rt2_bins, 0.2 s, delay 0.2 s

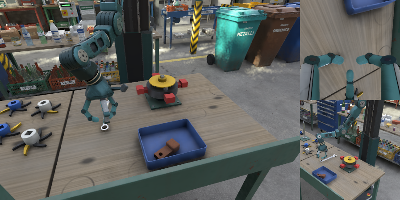R 524 -26 66, 33 8 -94, 85 -46 26, 36, tips 0 -26 136, 23 13 136, -22 13 136. Base. Camera 977 187 478, -82 -7 -57, -7 100 -3

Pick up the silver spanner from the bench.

0 121 125 124 131 134 114 192 128 128 128 128 128 128 128 128 128 128 128 128
